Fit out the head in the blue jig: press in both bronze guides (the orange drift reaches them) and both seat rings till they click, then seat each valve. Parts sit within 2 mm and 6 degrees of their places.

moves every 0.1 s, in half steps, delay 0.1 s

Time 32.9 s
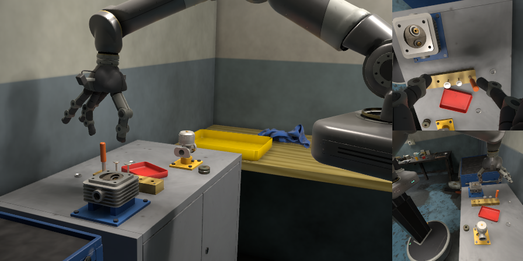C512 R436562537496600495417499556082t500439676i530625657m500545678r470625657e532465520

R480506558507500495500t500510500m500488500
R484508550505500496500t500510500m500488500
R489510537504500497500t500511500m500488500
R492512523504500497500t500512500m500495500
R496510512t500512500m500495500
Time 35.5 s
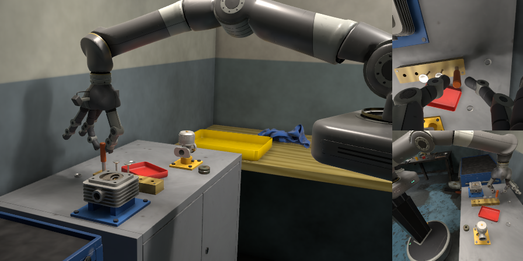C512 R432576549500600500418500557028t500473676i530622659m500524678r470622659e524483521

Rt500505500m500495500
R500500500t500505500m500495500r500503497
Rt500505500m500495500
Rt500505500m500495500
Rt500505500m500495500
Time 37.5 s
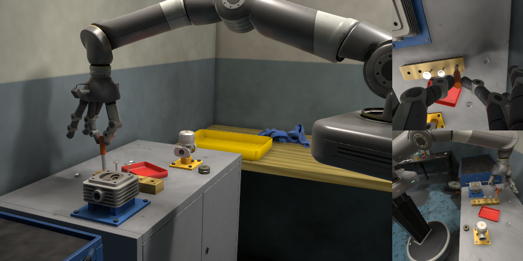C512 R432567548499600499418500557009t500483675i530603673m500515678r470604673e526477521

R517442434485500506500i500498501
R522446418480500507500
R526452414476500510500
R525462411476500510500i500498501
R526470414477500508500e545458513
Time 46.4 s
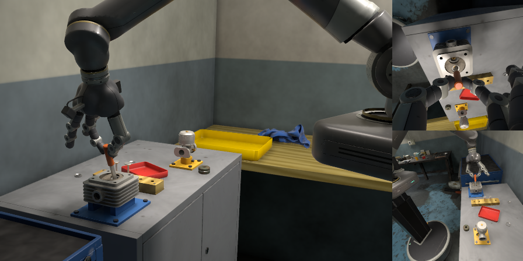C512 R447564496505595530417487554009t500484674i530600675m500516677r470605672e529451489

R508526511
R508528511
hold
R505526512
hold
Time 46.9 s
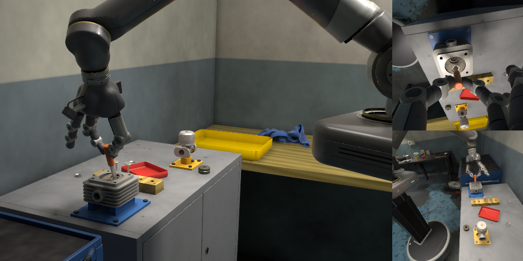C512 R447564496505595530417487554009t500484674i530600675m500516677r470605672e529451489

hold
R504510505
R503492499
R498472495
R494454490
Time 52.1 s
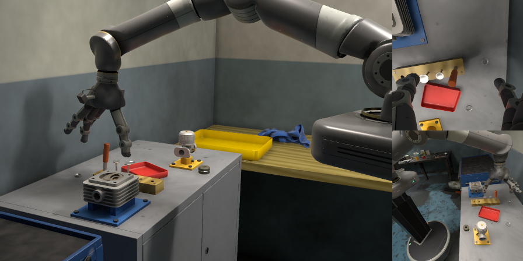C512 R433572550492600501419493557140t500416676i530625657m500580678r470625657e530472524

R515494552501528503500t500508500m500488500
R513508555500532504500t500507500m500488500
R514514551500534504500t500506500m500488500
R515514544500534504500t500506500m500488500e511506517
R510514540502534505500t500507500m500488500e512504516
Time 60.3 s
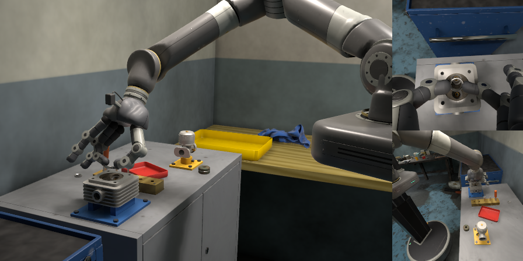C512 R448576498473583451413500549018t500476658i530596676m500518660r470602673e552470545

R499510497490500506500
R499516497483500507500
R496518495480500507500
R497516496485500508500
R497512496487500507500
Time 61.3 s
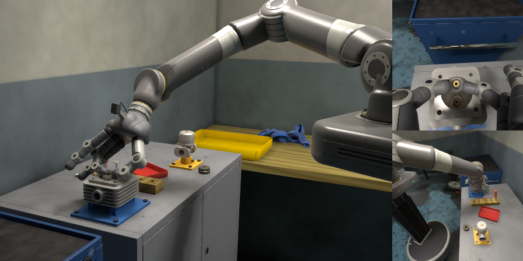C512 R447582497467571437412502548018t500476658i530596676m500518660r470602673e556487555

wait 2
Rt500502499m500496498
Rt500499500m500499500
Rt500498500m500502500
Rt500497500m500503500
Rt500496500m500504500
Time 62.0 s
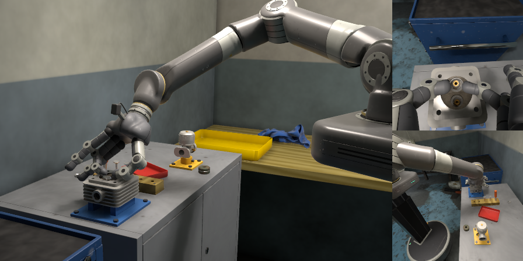C512 R447582497467571438413502548019t500476658i530596676m500518660r470602673e556487555

hold
Rt500497500m500503500
Rt500497500m500503500
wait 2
Rt500498501m500502501
hold
Rt500498502
R501490503501502498500t500496502m500503501
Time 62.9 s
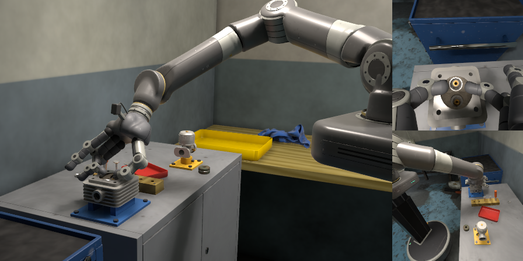C512 R447582497467571438413502548027t500472657i530596676m500522660r470602673e556487555

R501472507502504496500
R493462526504510493500t500498501i500504498m500503501r500503498
R478462554507516488500t500503500i500516491m500501500r500512492
R465472570507522483500t500504499i500520488m500500499r500517488
R459490571508526481500i500520487r500517488
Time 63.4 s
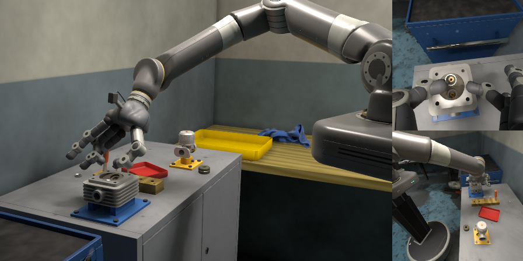C512 R443574506466575444418506557032t500470659i530604672m500525661r470608670e554477550

R460502565510528482500i500515489r500512491
R465508556511528483500i500510492r500507494
R470510552513528484500i500506495e467488468
R471512546513530484500i500503497r500502498
R472514544512530486500r500504496
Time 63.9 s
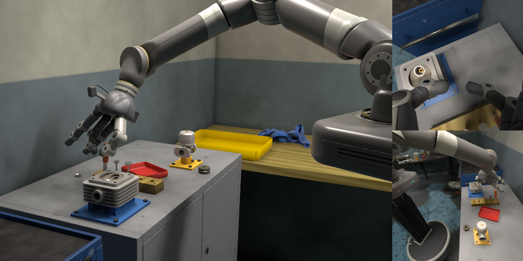C512 R434576523467586460438512578029t500473658i530623658m500525660r470621660e544474541

R473514542514530487500i500501499
R475514541516532488500
R476516539515532490500
R474516540514532492500r500503497
R472518544514532492500
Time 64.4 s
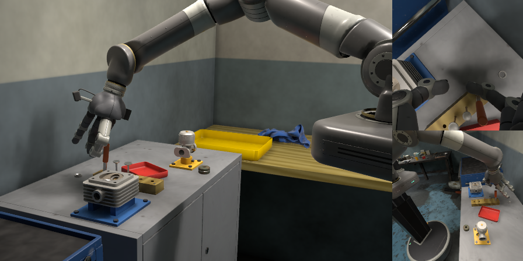C512 R426580535469593480466508594029t500473658i530625657m500525660r470622660e535473531

R471522546513532493500
R470526547513532493500
R466530554512532495500r500503497
R461536559513532498500
R461542559513530498500
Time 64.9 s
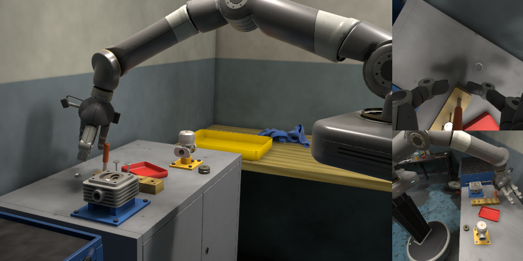C512 R417587550472596500497499600029t500473658i530625657m500525660r470620661e523485522

R466544550510524499500r500503497
R473546542509518500500e477592488
R486544526506512501500r500503497e484574496
R497542510r500503497
R499532502r500503497
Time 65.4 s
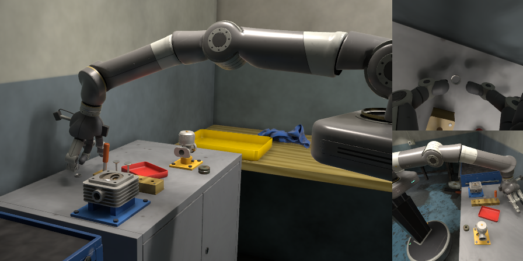C512 R410599560474596511515493599029t500473658i530625657m500525660r470618663e517507518

R500520500r500503497
R502514501
R502508501
hold
R500500500r500506495
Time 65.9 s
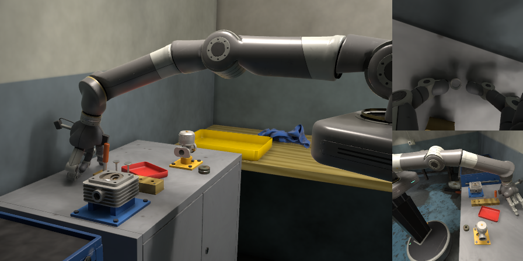C512 R410603560474596512515492599029t500473658i530625657m500525660r470616665e517509518

hold
hold
Rt500505500m500495500r500507493
hold
hold
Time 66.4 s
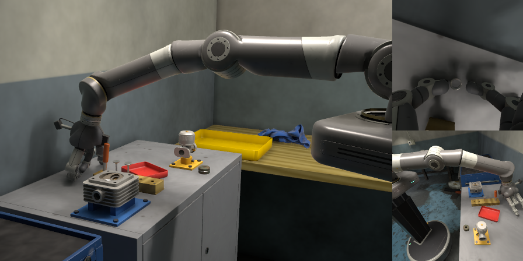C512 R410603560474596512515492599025t500474658i530625657m500523660r470619662e517509518

Rt500504500m500495500
Rm500495500
Rt500503500m500495500
Rt500503500m500495500
Rt500500499m500499499
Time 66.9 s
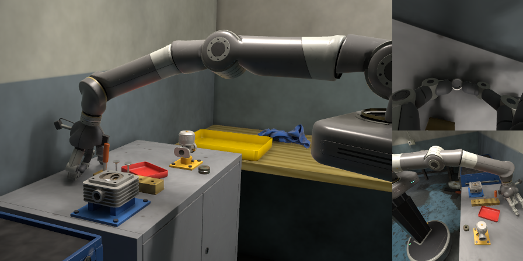C512 R410603561474596512515492599015t500479659i530625657m500517661r470619662e517509518

Rt500502498i500495504m500496497r500503497
Ri500493506m500494496r500498502
Rt500503498i500493506m500495497r500494504
Rt500504498i500492506m500494498r500493505
Ri500492506r500494505
Ri500492506r500492505
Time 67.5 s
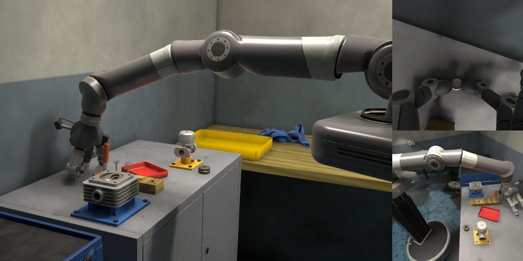C512 R410603561474596512515492599015t500478658i530616664m500517660r470614666e517509518

Ri500492505r500492505
R501494498498498499500i500492505m500494497r500495504
R501480494498496499500i500492505
R507464483499490497500i500492505
R521448466503482495500
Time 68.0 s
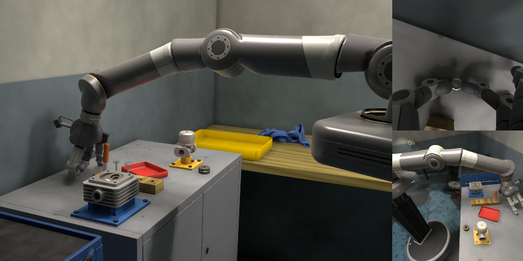C512 R411600560474596512512491599015t500478658i530604672m500516660r470606672e517503518

R532444449504476493500
R537452440505472491500
R537462440506470489500
R532470445506468489500
R530474448504468488500
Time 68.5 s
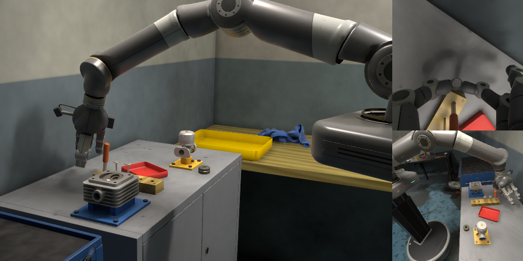C512 R420587545478597511486486598015t500478658i530600675m500516660r470606672e523478516

R528478452504468488500
R526480453504468488500
R527482455503468490500
R527482458503468490500e512474499
R527482458501468489500
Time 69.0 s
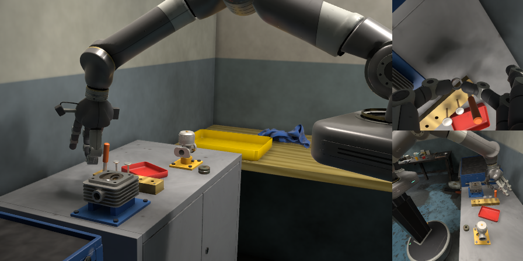C512 R427581532484598510455484588015t500478658i530599675m500516660r470606672e526468513

R527484455501468489500
R528484452503468490500
R531484446503466490500
R535484444500466491500
R539486441500470491500
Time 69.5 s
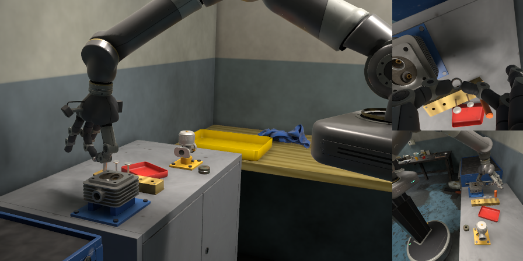C512 R436577518490599508428487568015t500478658i530599675m500516660r470606672e530460510

R542486436500472491500
R540488435500474491500
R535496448499480493500
R526502464500488496500
R516504479499492497500
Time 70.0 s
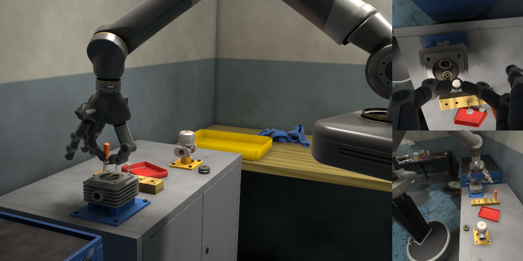C512 R446574502495600507413492549015t500478658i530599675m500516660r470606672e533452505

R508506489
R504506497498498499500
R503506499
R502502501
hold
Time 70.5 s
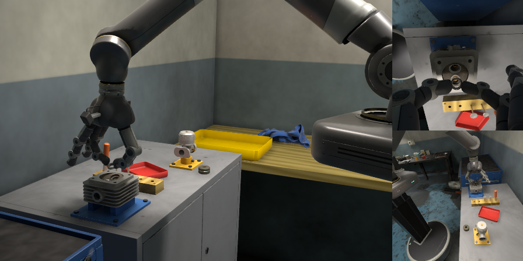C512 R448576500495600506412493546015t500478658i530599675m500516660r470606672e533452505

hold
R501504503506500497500
R501510503512500495500
R502516501517500493500
R504518505518500492500
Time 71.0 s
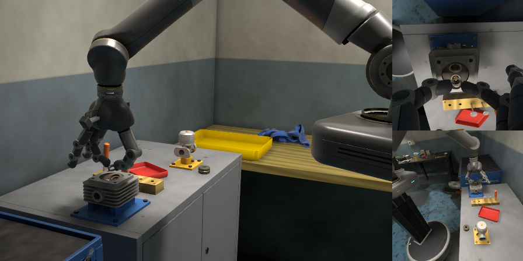C512 R449578501499599514411493546015t500478658i530599675m500516660r470606672e530454501

R503514504517500493500
R501510503514500496500
R501508503
R501510503504500497500
R502508501
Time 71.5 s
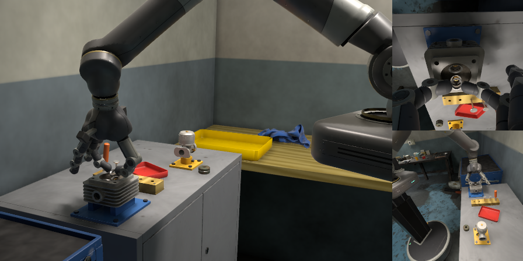C512 R449581502503597524411492545015t500478658i530599675m500516660r470606672e527456496

R501506498
hold
hold
hold
hold
Rt500502499m500497498r500501499
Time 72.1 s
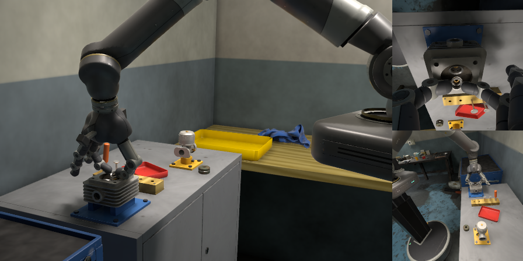C512 R449582502503597524411492545015t500478658i530599675m500517660r470606672e526457495

Rt500499500m500499500r500501500
Rt500498500m500502500
Rt500497500m500503500r500502499
Rt500496500m500504500
Rt500497500r500499501
Rt500497500r500499500
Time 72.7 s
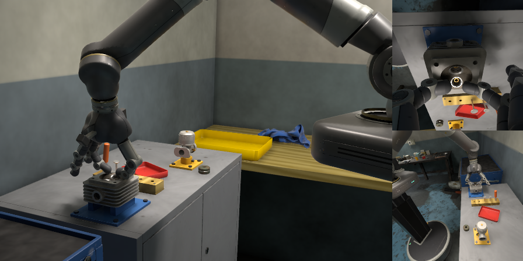C512 R449582502503597524411492545021t500476658i530599675m500520660r470606671e526457495

hold
R499494497501500498500t500498501
R498480495504500493500
R498470492506500489500t500501501i500509494m500501500r500507496
R495468488508502489500t500502500i500515491r500514491
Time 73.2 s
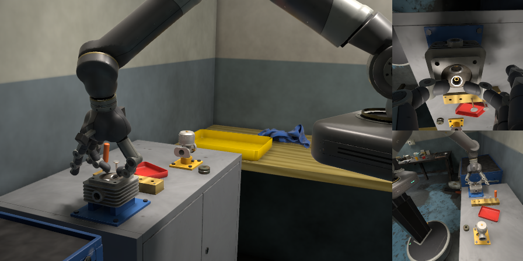C512 R449579501507596525411494545023t500474658i530600675m500520660r470600675e526457493

R496474491507502492500i500519487r500521485
R500488496503500495500i500515489r500514490
R502498501t500501500i500507494
Ri500504496r500505496
Rr500505495
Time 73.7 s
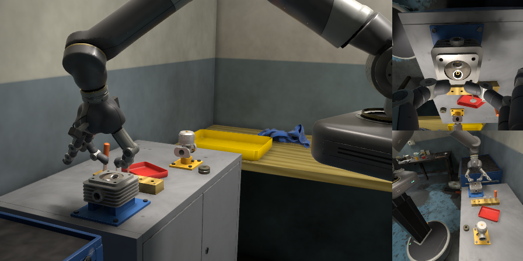C512 R449575500512595529411498545022t500476658i530616665m500521660r470618663e524458490

Rt500504502i500499500m500499502r500499500
Rt500519508i500476514m500500512r500475516
Rt500540510i500444524m500493523r500441527
Rt500558503i500422522m500490524r500420524
Rt500557492i500430511m500491516r500426512
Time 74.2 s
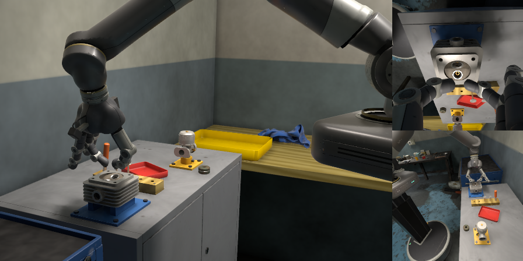C512 R449575500512595529411498545002t500496669i530578685m500522678r470581684e524458490

Rt500543486i500457502m500492506r500449501
Rt500530484i500477499m500486500r500477499
Rt500516489i500482499m500488499r500498500
Rt500504495i500476492m500470489r500496492
Rt500489500i500472473m500469470r500493472
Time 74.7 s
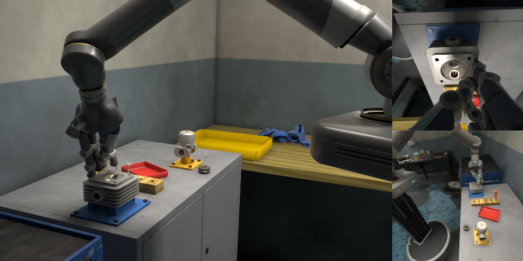C512 R447575501511595529411496546000t500525674i530538692m500540691r470517690e524458490

Rt500477501i500473447m500472450r500495450
Rt500478502i500473447m500482447r500503450
Rt500478505i500488458m500478456r500508471
Rt500488503m500487475r500508491
Rt500491501i500504494m500501496r500506497
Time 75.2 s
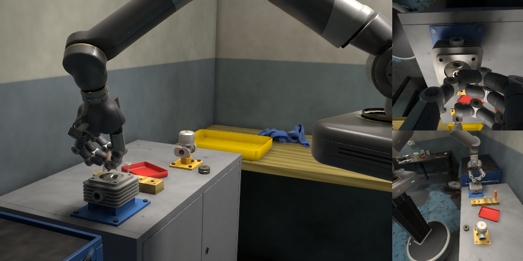C512 R449575499512595529411497545000t500504674i530511636m500516638r470509636e524458490

Rt500495501m500501497r500504497
R498500499499500497500t500496502
R496502495495500493500t500499502m500498496
R492504493492500485500
R491506491491498479500
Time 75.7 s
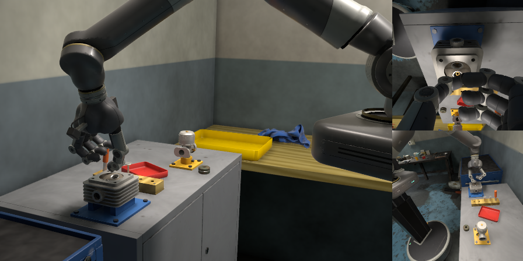C512 R448575499516595527411502545000t500498675i530514632m500517634r470514633e522462490

R491510488489498478500m500499499
R492510489492498482500t500501500
R495514493495500488500
R498520492t500502501m500499500
R498520495
